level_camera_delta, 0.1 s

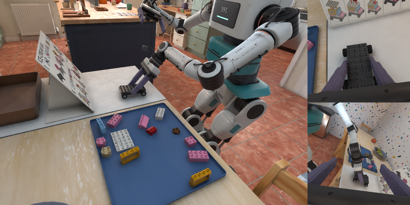R 8 200 1038, 16 31 -93, -87 -40 -29, 128. L -89 459 782, -63 75 -22, -33 0 94, 63. Camera 1233, 3 57 82, 100 -5 0

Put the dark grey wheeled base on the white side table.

R500500500500500500500 L500507501501500500490
